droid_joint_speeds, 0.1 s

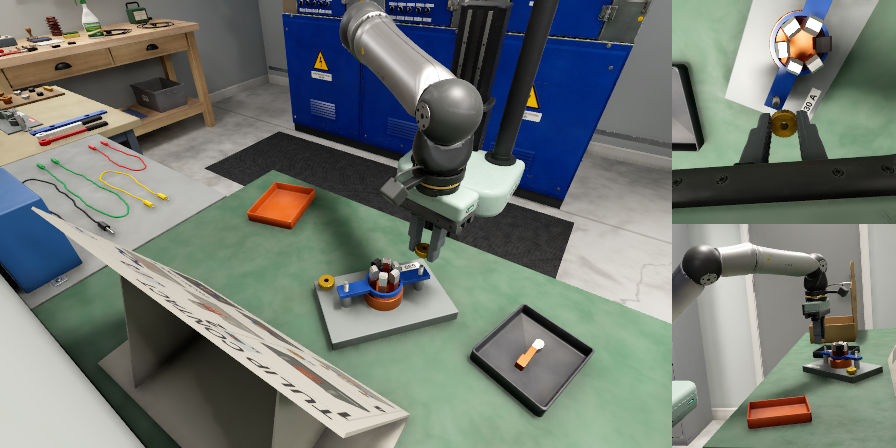R joints 23 52 75 85 -51 81 -116, 572 187 102, 0 -1 -100, -17 -98 1, 25. Torso joints 442. Camera 993 332 486, -63 -48 -62, -59 80 -2

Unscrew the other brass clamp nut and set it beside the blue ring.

[0.16, -0.07, -0.13, 0.47, 0.01, -0.36, 0.55, 1.00, -0.001]
